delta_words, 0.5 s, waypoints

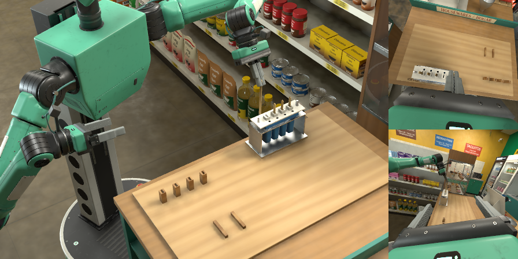R -271 940 1139, 88 7 47, 46 -38 -80, 110. L 154 1018 1423, 28 83 -48, -86 0 -51, 1. Base. Camera 1316, -4 64 76, 100 5 0

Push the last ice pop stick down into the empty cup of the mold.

R right 0 L right 24 down 13 away 17 tipaway 0 close 1 B500500500
